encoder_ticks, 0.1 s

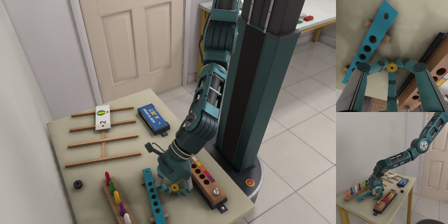R joints -46 31 41 -40 -51 -109, 455 314 16, 0 0 -100, -100 8 0, 20, tips 0 -18 153, 16 9 152, -16 9 152. Torso joints 766. Base. Camera 654 673 678, -34 -67 -66, -89 46 -1
1521,2396,2511,1593,1469,809,20,0,-18,153,16,9,152,-16,9,152,766,0,0,2048

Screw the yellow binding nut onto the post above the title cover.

1521,2396,2510,1593,1470,810,5,0,-5,147,1,1,145,-4,2,145,766,0,0,2048
